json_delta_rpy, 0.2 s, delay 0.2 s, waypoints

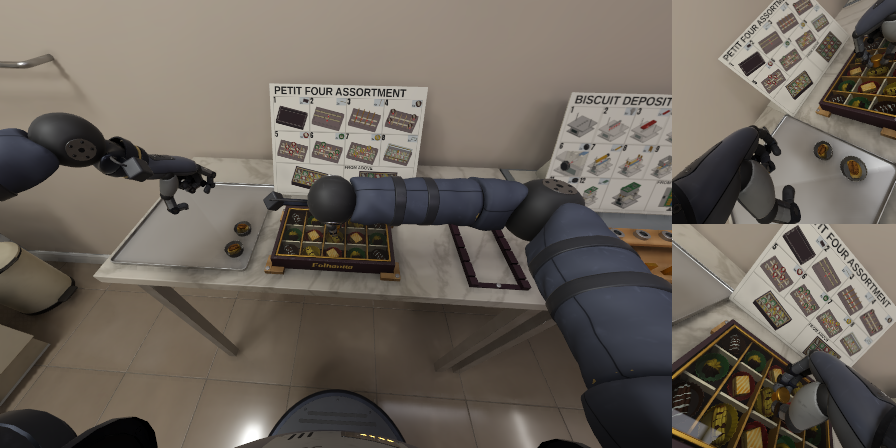R 505 20 58, 5 -4 -100, 100 -6 5, 9, tips 15 31 124, 24 55 125, 7 56 125, -10 43 56, -22 41 51. L 513 331 120, 0 0 -100, -89 45 0, 28, tips 16 -17 107, 16 -77 108, 6 -44 74, -10 -40 66, -22 -39 60. Base. Head 2 48. Camera 129 3 485, 67 3 -74, 4 -100 0

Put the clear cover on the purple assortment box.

{"right": {"position": {"x": -0.4, "y": 0.4, "z": -0.6}, "rotation": {"roll": 0.0, "pitch": 0.8, "yaw": 0.0}, "grip": 0.15, "thumb": {"thumb_x": -0.1, "thumb_y": -3.5, "thumb_z": 0.1}, "index": {"index_x": 0.2, "index_y": 2.5, "index_z": 0.3}, "middle": {"middle_x": -0.2, "middle_y": 3.3, "middle_z": 0.3}, "ring": {"ring_x": -0.2, "ring_y": -0.1, "ring_z": -0.3}, "little": {"little_x": 0.7, "little_y": -0.9, "little_z": 0.7}}, "left": {"position": {"x": 0.1, "y": -0.1, "z": -0.2}, "rotation": {"roll": 0.2, "pitch": 0.0, "yaw": -0.2}, "thumb": {"thumb_x": -0.5, "thumb_y": 0.3, "thumb_z": -0.4}, "index": {"index_x": -0.4, "index_y": 0.0, "index_z": 0.0}, "middle": {"middle_x": 0.0, "middle_y": 0.0, "middle_z": 0.1}, "ring": {"ring_x": -0.1, "ring_y": -0.1, "ring_z": -0.7}, "little": {"little_x": 0.7, "little_y": -0.2, "little_z": -0.5}}, "head": {"pan": -0.6, "tilt": 0.4}}
